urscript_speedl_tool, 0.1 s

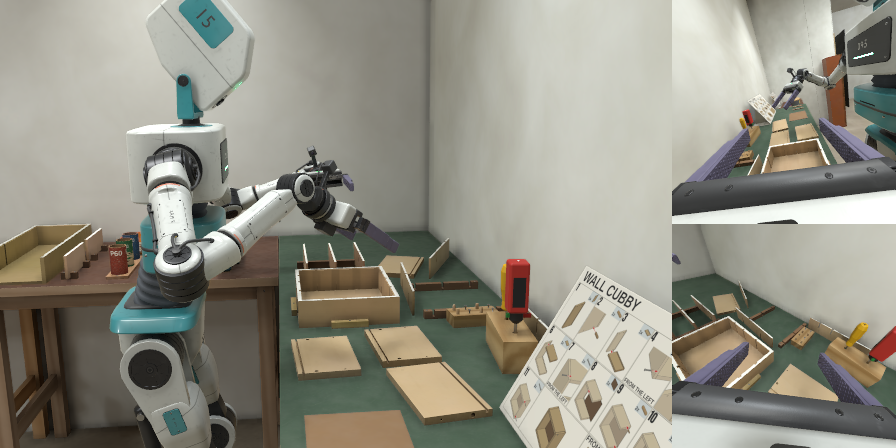R 73 334 1484, 61 55 57, 65 5 -75, 128. L -30 278 1909, 16 7 -98, -98 8 -16, 128. Base. Camera 577, 0 20 98, 100 2 0

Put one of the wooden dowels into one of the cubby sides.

speedl(in_tool([-0.011, 0.024, 0.013, -0.12, -0.04, -0.04]), a=5) # right
rq_move(0) # right
speedl(in_tool([0.000, 0.000, 0.000, 0.00, 0.00, 0.00]), a=5) # left
rq_move(0) # left
set_base([0.000, 0.000, 0.00])
